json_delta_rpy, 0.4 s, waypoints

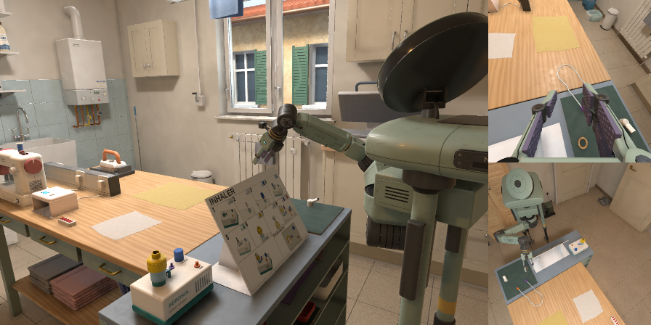R 796 -78 1082, 66 -10 -74, -2 -99 11, 44. Base. Camera -123 808 1382, 73 -64 -24, -66 -75 -3

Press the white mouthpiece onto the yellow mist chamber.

{"arm": {"position": {"x": -0.9, "y": -140.4, "z": -54.0}, "rotation": {"roll": -1.4, "pitch": -0.6, "yaw": 2.4}}, "base": {"forward": -0.1, "left": 0.1, "turn_left": 0.0}}
